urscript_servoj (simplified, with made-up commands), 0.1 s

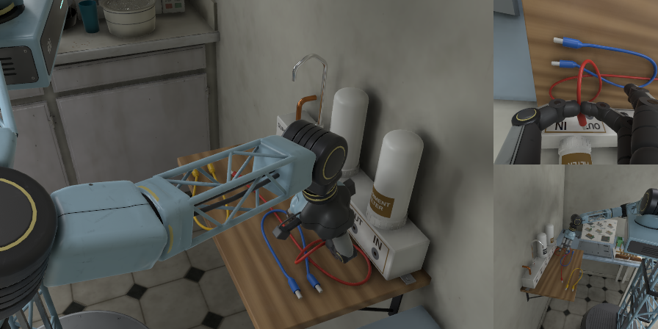R joints 83 108 71 111 65 -61 108, 629 -199 956, 27 16 -95, -28 96 8, 0, tips 0 -5 157, 30 94 176, 0 16 159, -30 94 177. Torso joints 849. Camera 329 -821 1649, 16 78 -60, 98 -20 0
servoj([1.4512, 1.8887, 1.2314, 1.9446, 1.1283, -1.0653, 1.8903])
rq_move(255)
set_thumb([0.000, -0.005, 0.157])
set_index([0.030, 0.094, 0.176])
set_middle([0.000, 0.016, 0.159])
set_ring([-0.030, 0.094, 0.177])
set_torso([0.849])

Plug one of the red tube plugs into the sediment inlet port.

servoj([1.4089, 1.8972, 1.2380, 1.8382, 1.2068, -1.0885, 1.9033])
set_thumb([0.000, 0.006, 0.149])
set_middle([0.000, -0.003, 0.148])
set_ring([-0.030, 0.094, 0.176])
